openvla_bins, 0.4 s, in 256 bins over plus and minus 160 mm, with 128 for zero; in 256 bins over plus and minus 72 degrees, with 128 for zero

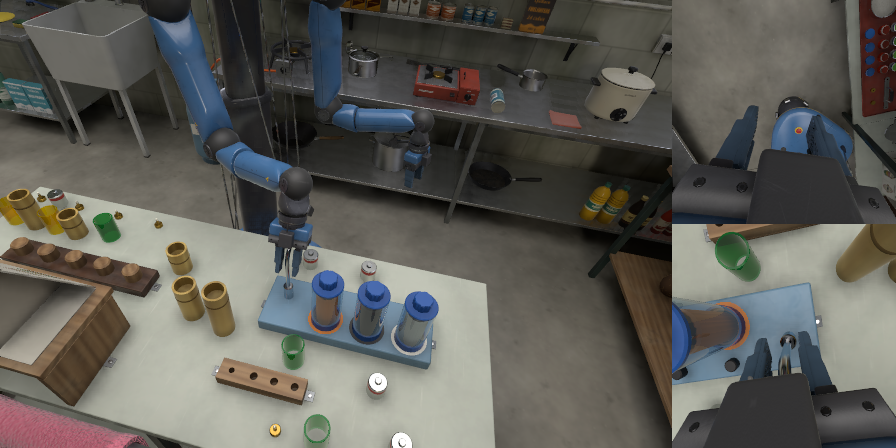R -122 111 958, -14 91 39, -97 -20 12, 32. L 276 -158 1364, 1 75 66, -62 53 -58, 56. Base. Camera 925, 6 -71 -70

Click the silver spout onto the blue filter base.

129 118 118 128 128 128 88 128 128 128 128 128 128 151 128 128 128
